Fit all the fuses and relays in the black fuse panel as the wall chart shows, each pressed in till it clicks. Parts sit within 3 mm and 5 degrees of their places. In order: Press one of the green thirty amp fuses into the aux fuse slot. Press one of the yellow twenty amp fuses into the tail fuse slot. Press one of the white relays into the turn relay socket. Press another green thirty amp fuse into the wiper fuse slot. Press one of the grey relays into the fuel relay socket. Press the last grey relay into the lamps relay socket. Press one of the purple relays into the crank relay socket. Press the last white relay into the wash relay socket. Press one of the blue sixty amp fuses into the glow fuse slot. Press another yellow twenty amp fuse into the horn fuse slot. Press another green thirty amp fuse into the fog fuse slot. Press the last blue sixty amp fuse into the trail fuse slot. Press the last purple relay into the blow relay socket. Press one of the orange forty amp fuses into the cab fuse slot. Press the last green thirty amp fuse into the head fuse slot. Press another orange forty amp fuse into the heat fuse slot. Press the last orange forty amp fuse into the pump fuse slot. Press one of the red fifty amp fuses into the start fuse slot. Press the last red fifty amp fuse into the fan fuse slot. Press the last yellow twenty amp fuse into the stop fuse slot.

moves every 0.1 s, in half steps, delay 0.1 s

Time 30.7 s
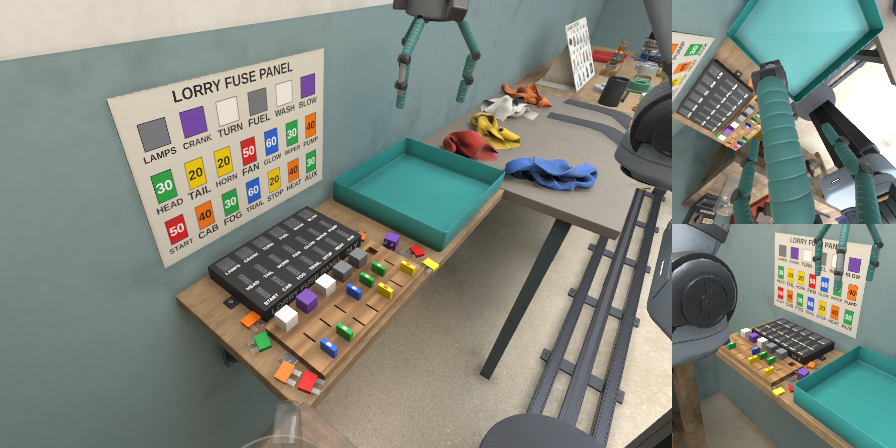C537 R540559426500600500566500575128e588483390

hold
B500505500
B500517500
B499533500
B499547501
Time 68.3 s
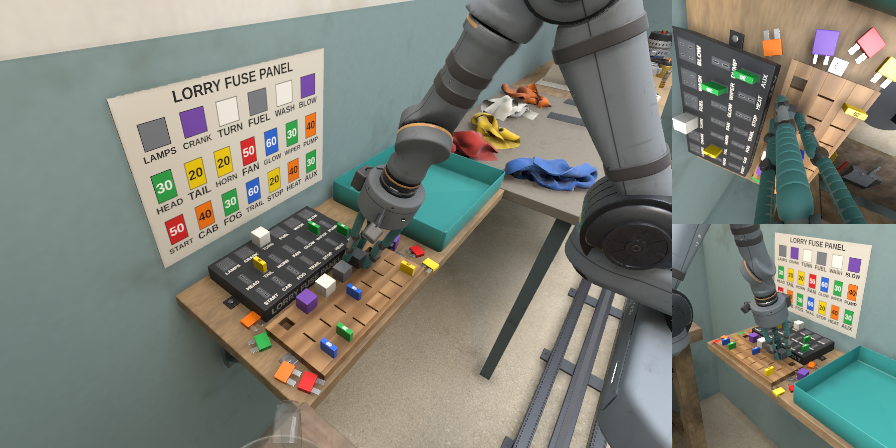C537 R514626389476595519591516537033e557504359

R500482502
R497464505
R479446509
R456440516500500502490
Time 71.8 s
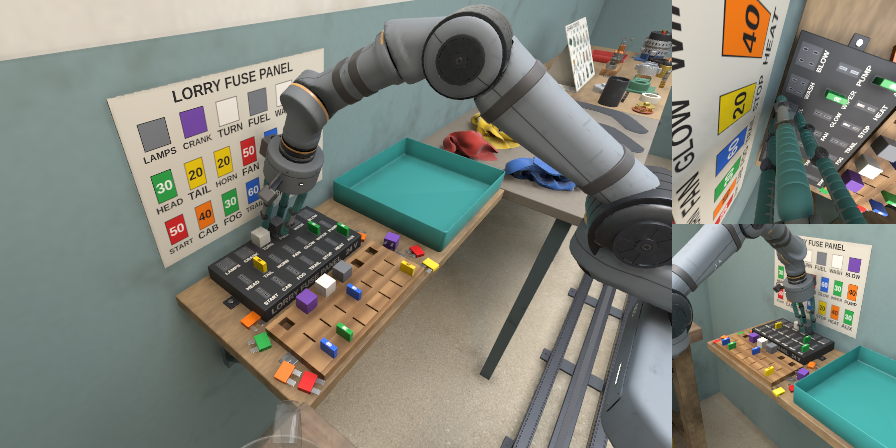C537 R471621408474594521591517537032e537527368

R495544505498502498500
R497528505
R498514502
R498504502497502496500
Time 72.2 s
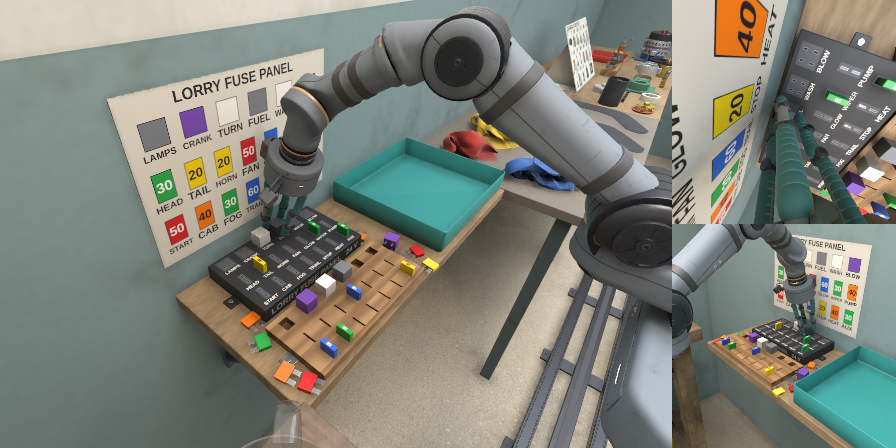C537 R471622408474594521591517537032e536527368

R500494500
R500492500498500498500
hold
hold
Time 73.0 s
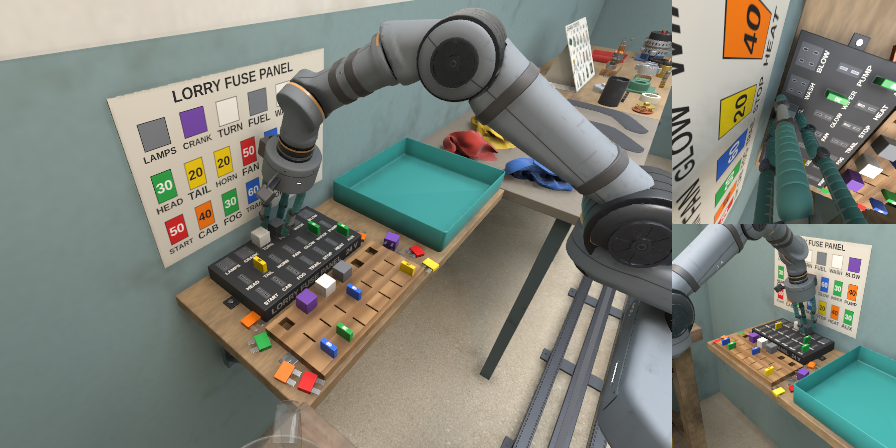C537 R471621408476595520592516536036e536527368

hold
hold
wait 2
R500488500
R502474500500500500504
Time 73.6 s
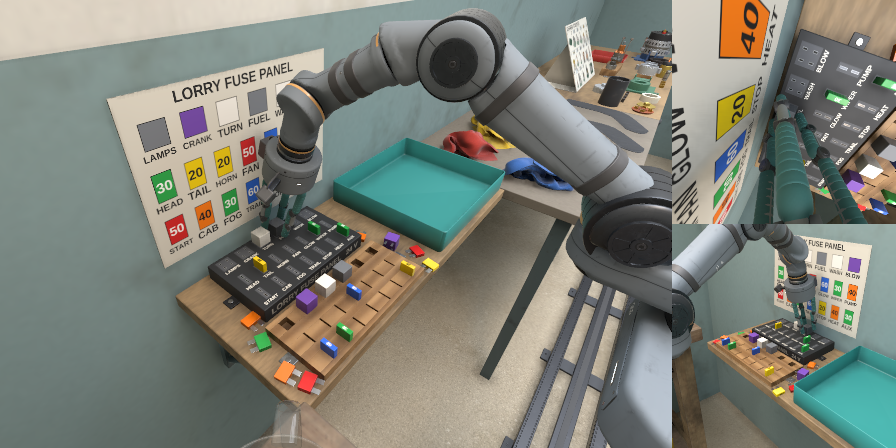C537 R471622408476595520592516536036e536527368

R507472495
R516480488
R536492471
R554496456
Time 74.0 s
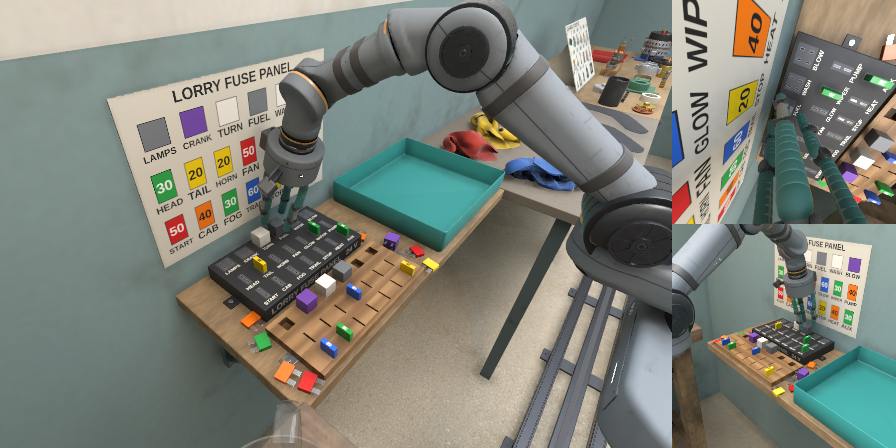C537 R473617406476595520592516536040e539523367

R569498446
R576500441
R580502438
R580504438
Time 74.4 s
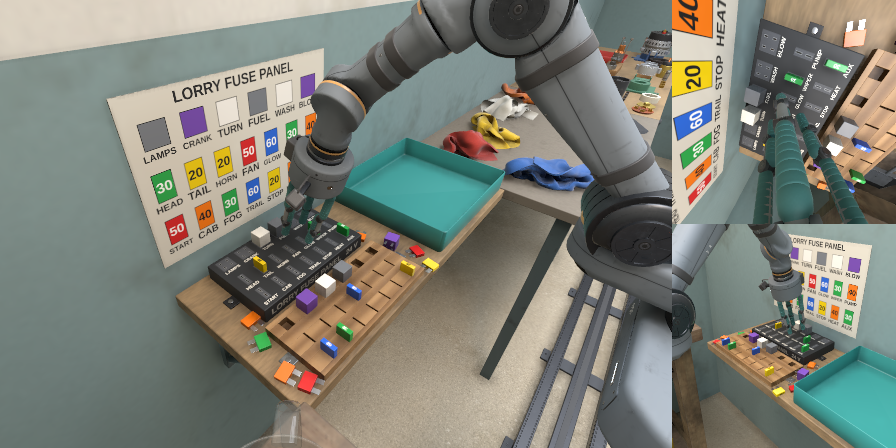C537 R486616395475595520592516536040e548511361

R576502441
R567502448
R549502463
R529504478
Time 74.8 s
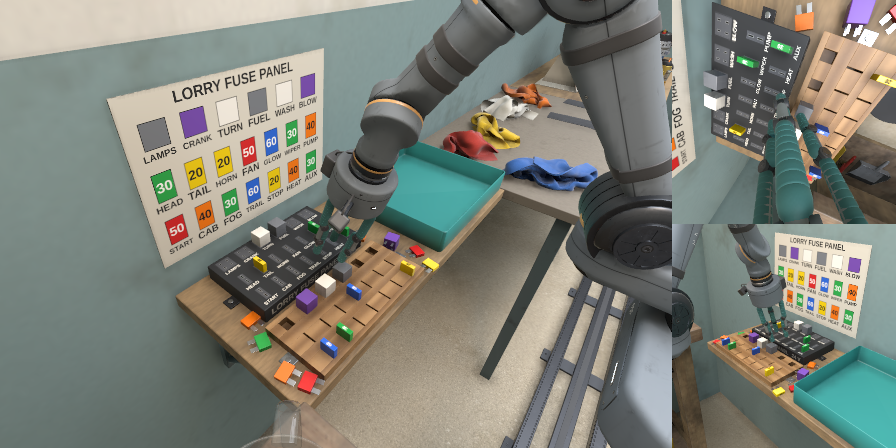C537 R503616381475595520592517536040e558502352

R513508490
R504510497
hold
R500504500
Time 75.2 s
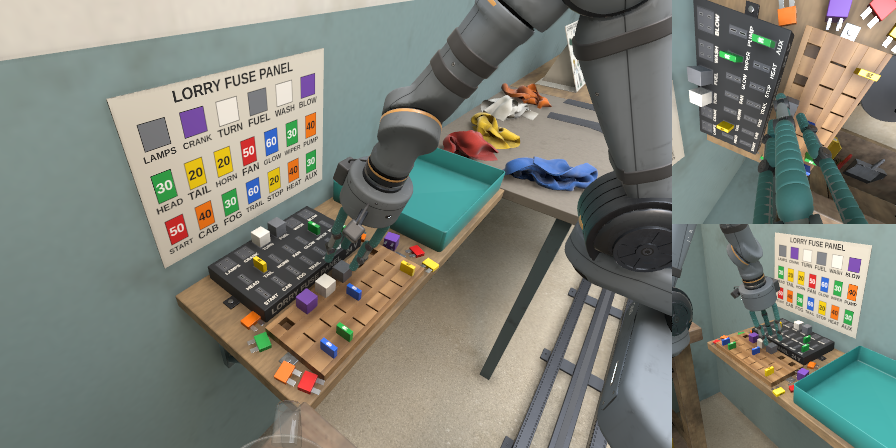C537 R506617379476595520592516536040e558502351

hold
hold
hold
R500514500498498500500
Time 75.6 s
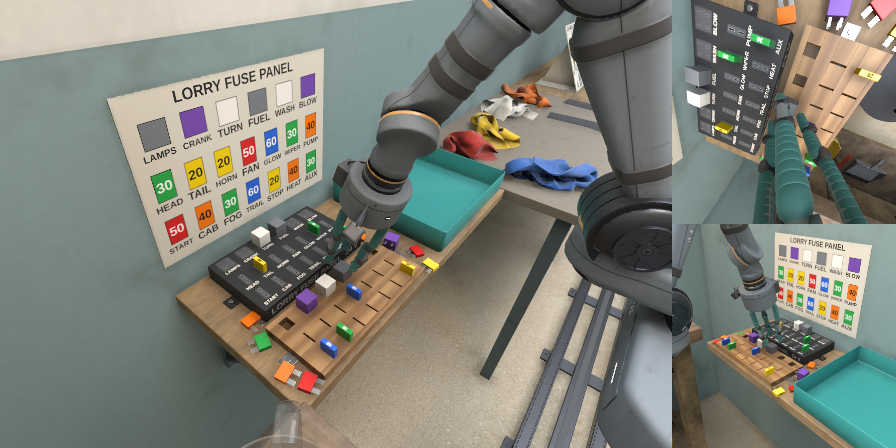C537 R506618379476595520592516536040e558502351

R500528500
R500536502
R498532500500500500484
R500520500e487512506
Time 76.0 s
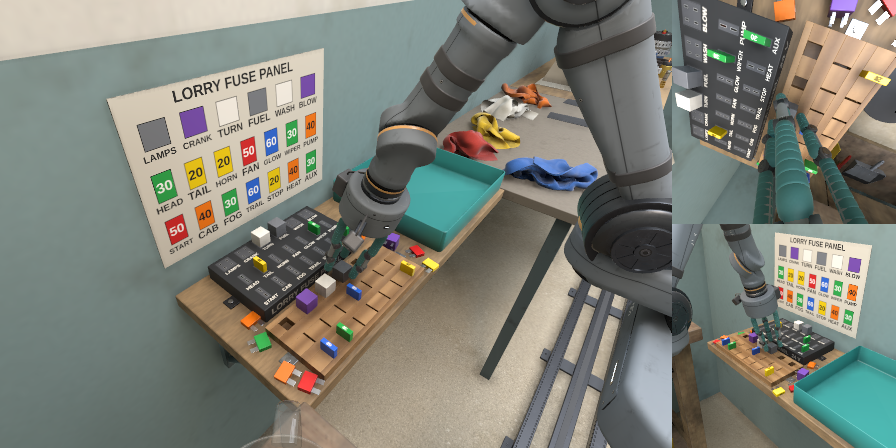C537 R506624380476595519592516537040e554504353

R502508500
hold
hold
hold
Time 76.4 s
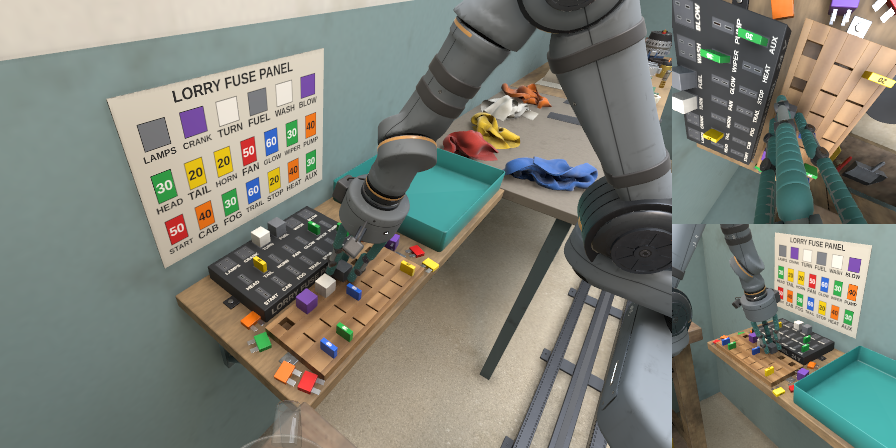C537 R506626380476595519591516537033e553505354

hold
hold
R500484500
R496464501
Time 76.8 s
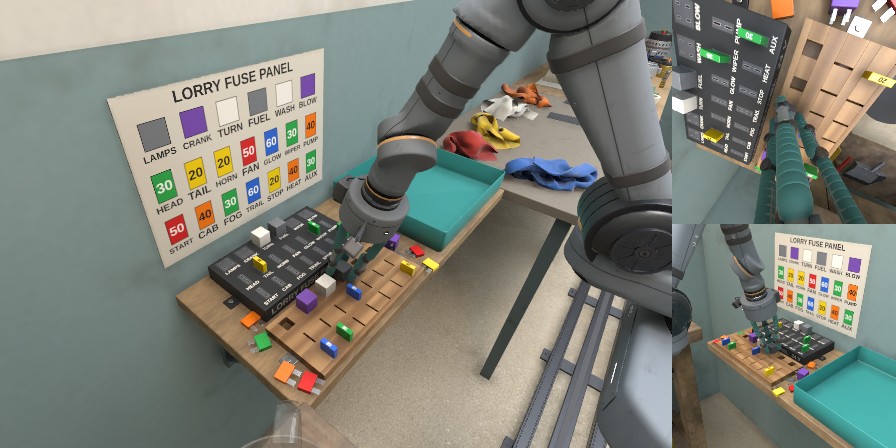C537 R506625379476595519592516537033e553505354

R480442501
R458432500
R427450498
R403474502
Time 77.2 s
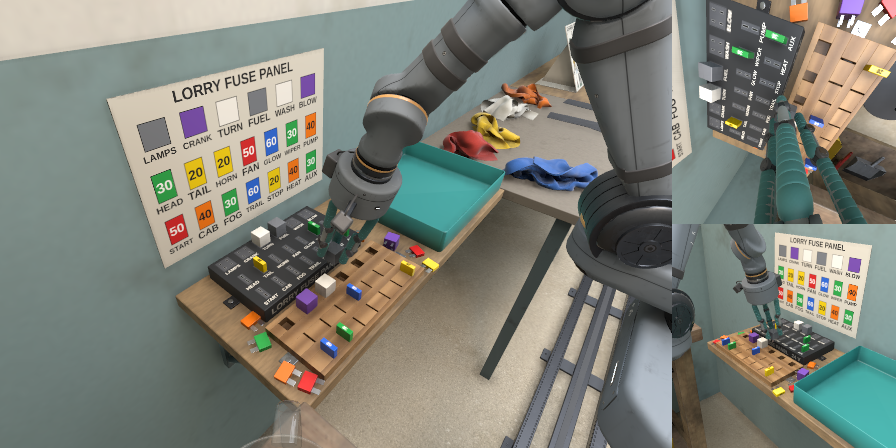C537 R499613380476595519592516537033e558502352

R389492504
R388498506
R388498506
R388498506503502504500
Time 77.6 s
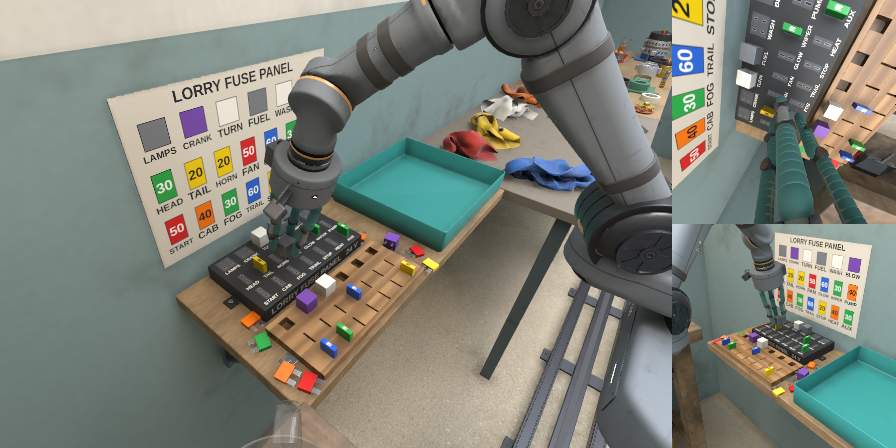C537 R476611381477596518592515537033e545511352

R389502504
R396506505
R420516505
R446528506
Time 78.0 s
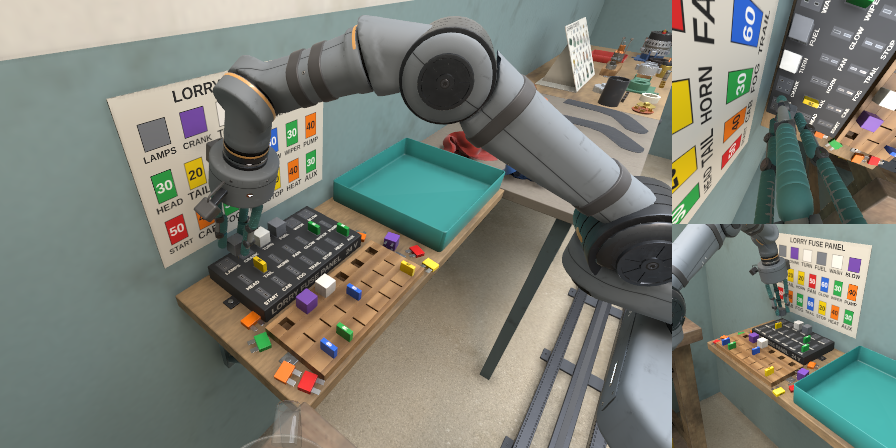C537 R454612381477596518592515536033e528527351

R472528504
R490520503
R498510502
hold
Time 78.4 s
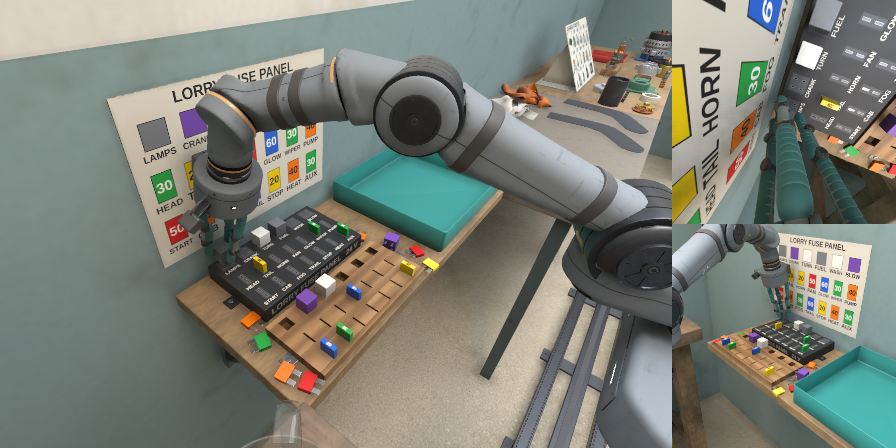C537 R449617382476595519592516536033e522537351

R500502500
hold
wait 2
R502500500
R502502500
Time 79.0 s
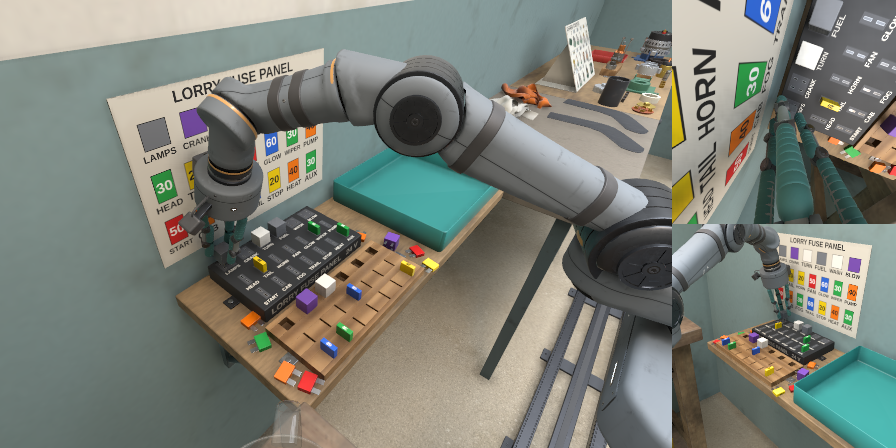C537 R449618382476595519592516536033e522537351

R502506500
R502510500
R500514500
R500514500
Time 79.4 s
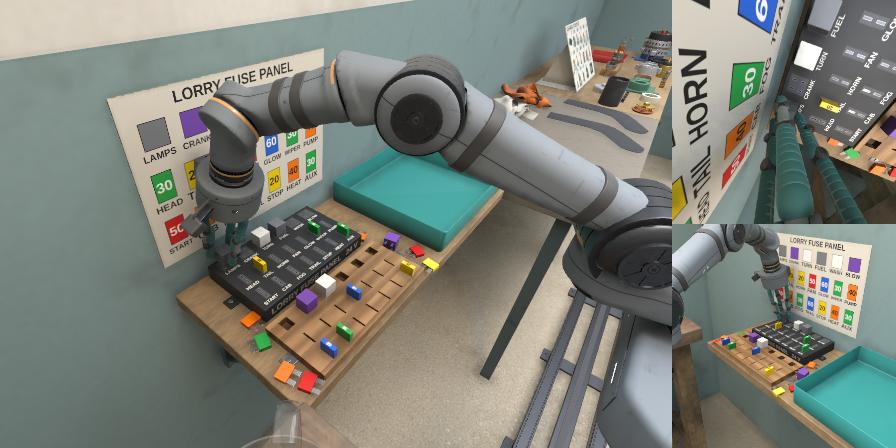C537 R449619382476595519592516536033e523537351

R500512500
hold
hold
R500520502
R498530502502500500500
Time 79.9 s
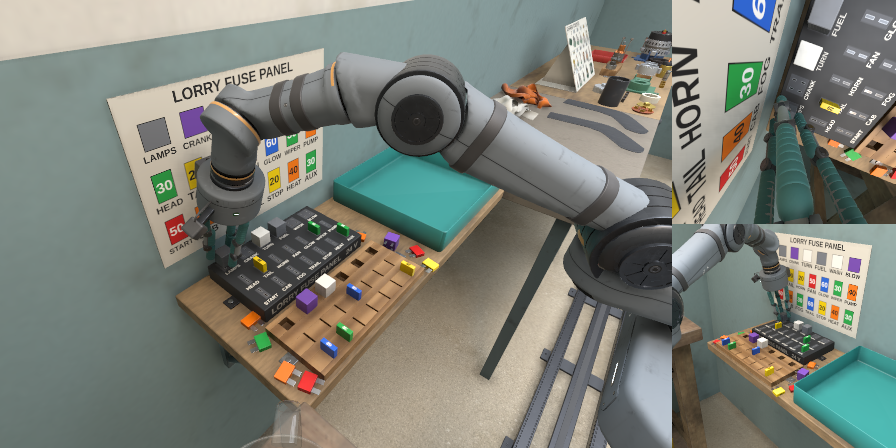C537 R449620382475595520592516536033e523537351

R498536502
R496542503
R497546505
hold
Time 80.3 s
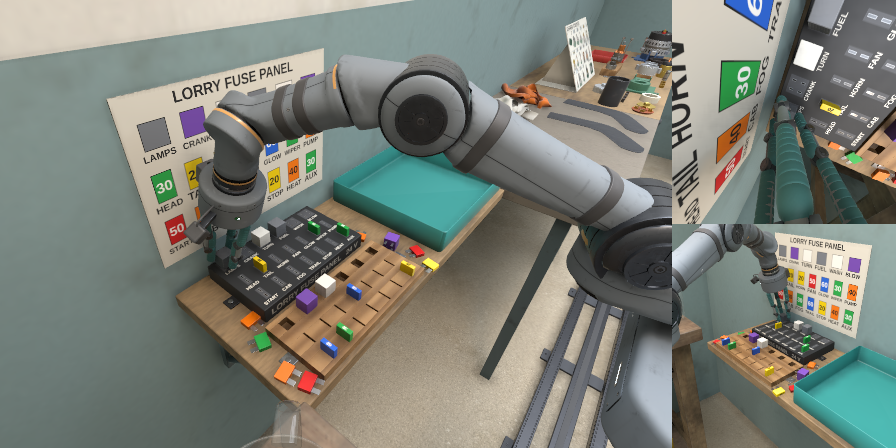C537 R449621382474594521591517537033e522537351

R498526502500502498500
R498514502
R500504502497502496500
R500494500
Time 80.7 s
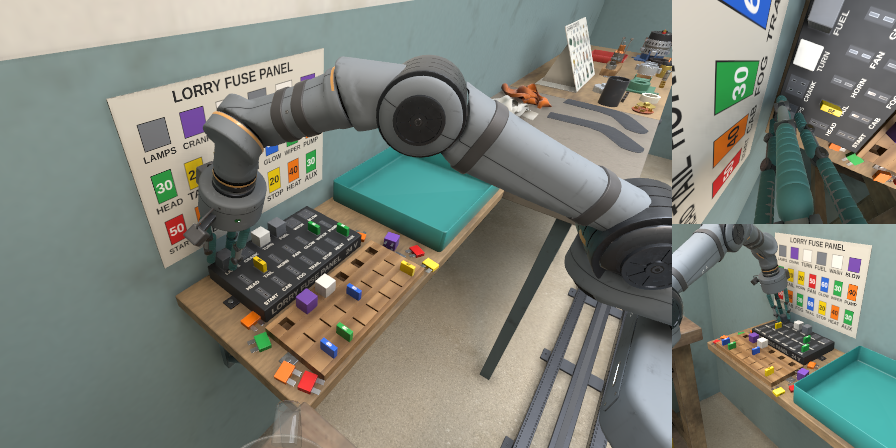C537 R449622382474594521592517537033e522537351

R502492500497500496500
hold
hold
R502496500500500502510
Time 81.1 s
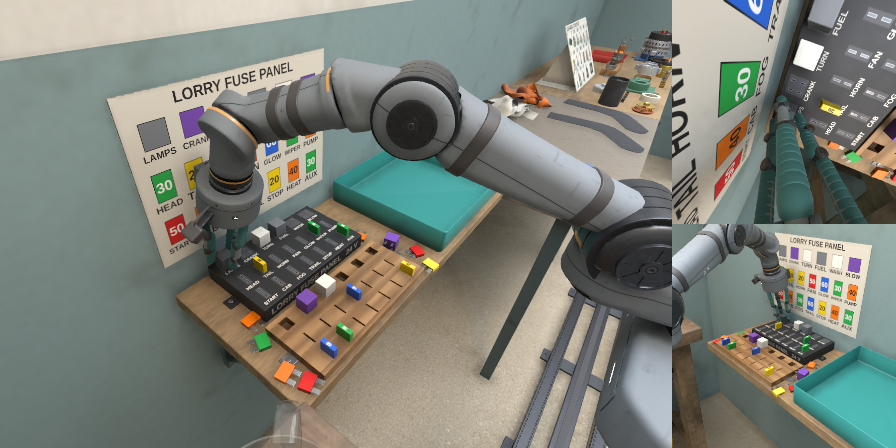C537 R449622382477595519592515536032e522538351

R502500500500500502508
hold
hold
hold
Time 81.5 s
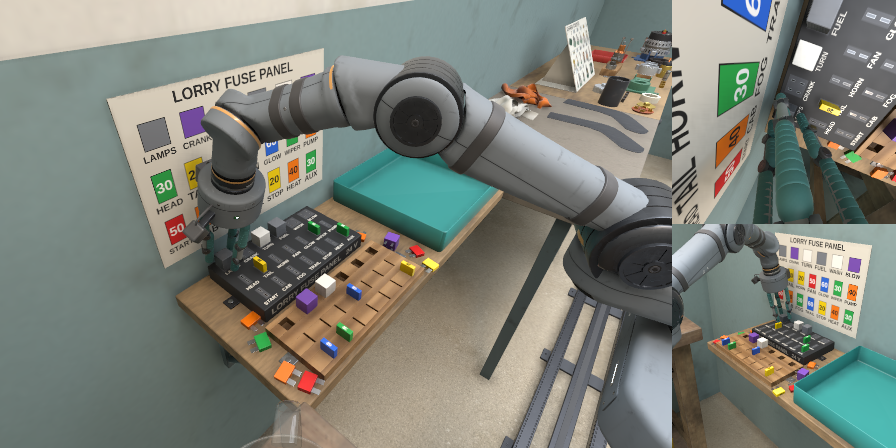C537 R449622382476595519592516536041e522537351

hold
hold
hold
R502486500
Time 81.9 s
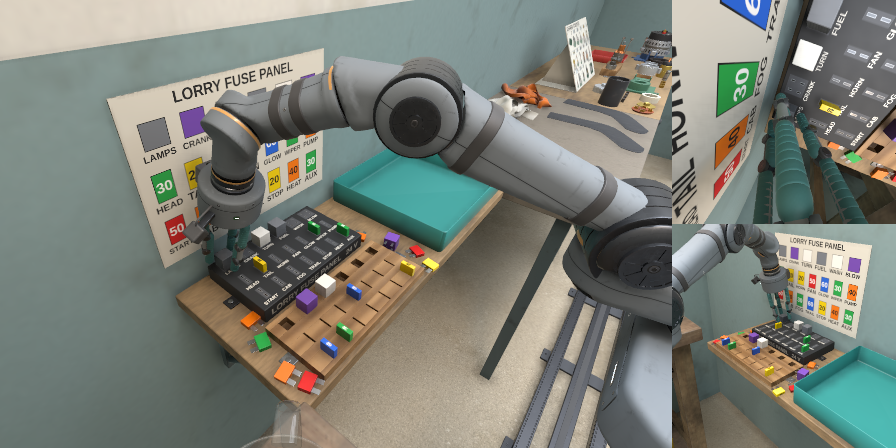C537 R449622382476595519592516536041e522537351

R508470497
R528466486
R551474473
R573486461
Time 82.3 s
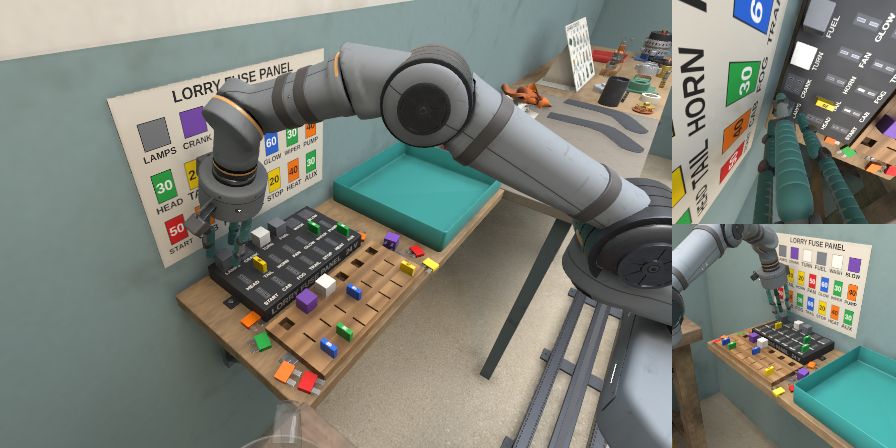C537 R453616380476595519592516536041e527527350

R591496455500500498500
R598502450
R598502452
R596502452499498496500
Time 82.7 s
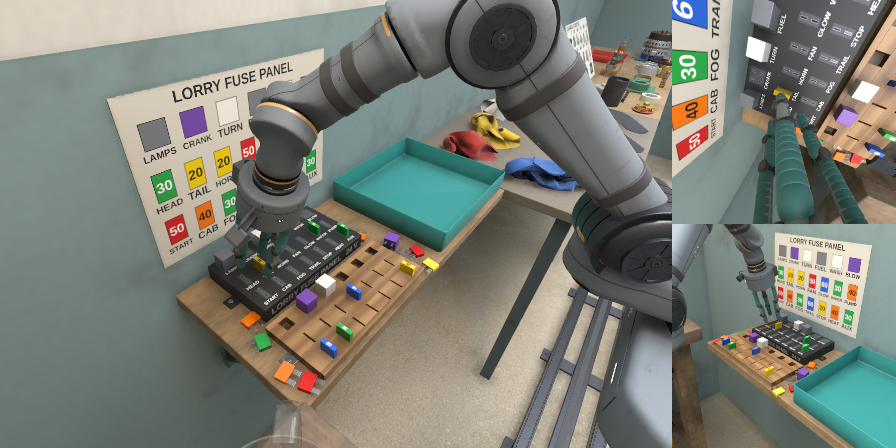C537 R469615371475595520591517537041e537515346

R589504455
R568506466
R544508480
R519512491
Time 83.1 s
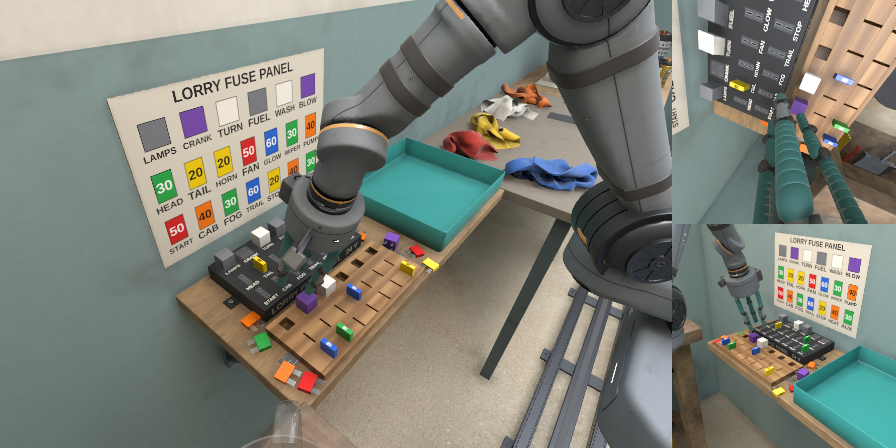C537 R488615361475595519591516538041e549504340

R506516497
hold
R500506500
hold
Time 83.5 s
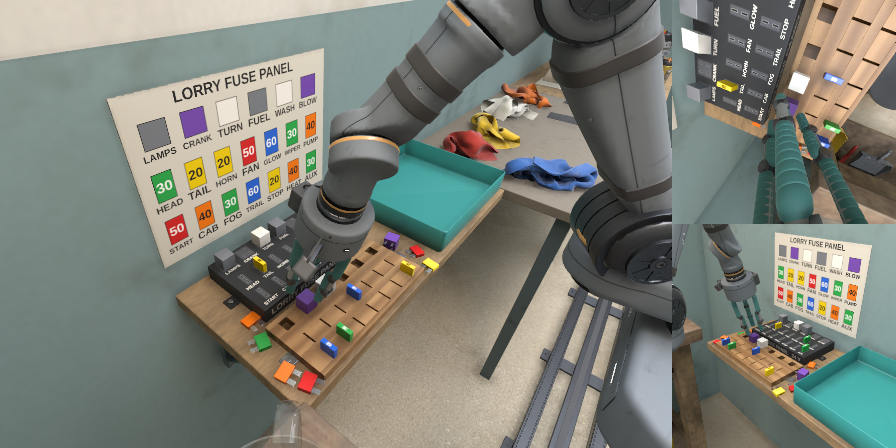C537 R490618360476595519591515538041e548505340

hold
hold
hold
R500514500498502502500
R500530500
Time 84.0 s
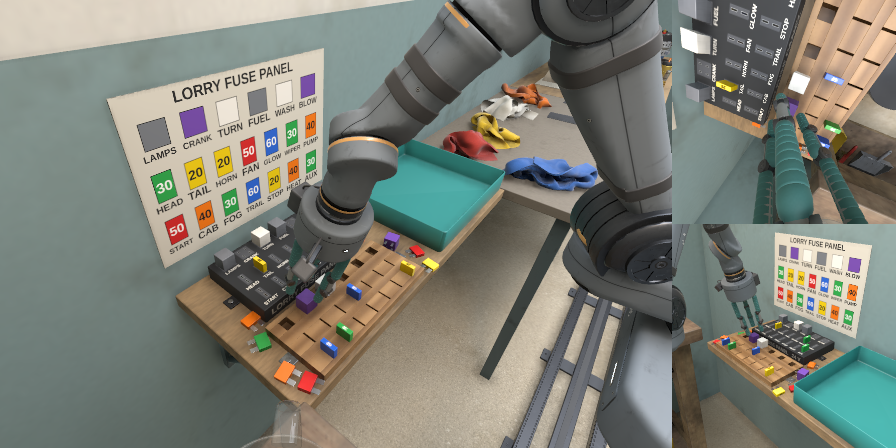C537 R490618360476595519591515538041e548505340

R500536500
R500534500500500500484
R500520500
R500508500
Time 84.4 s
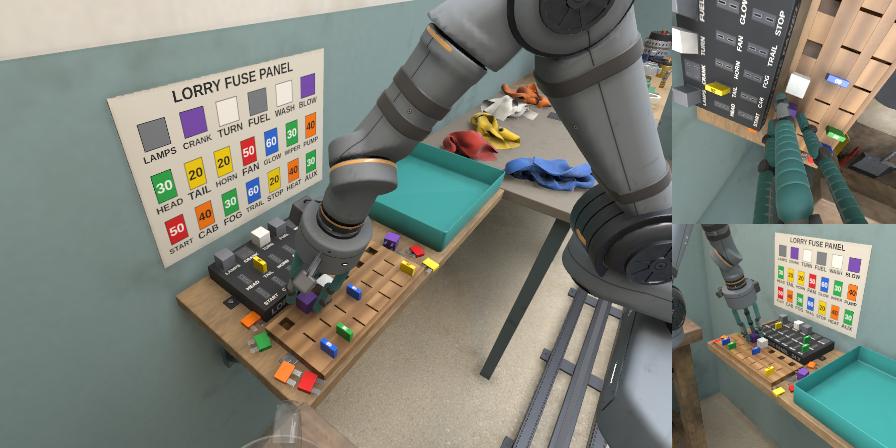C537 R490625360476595519592516537037e543509341

hold
hold
R500484502
R499464504
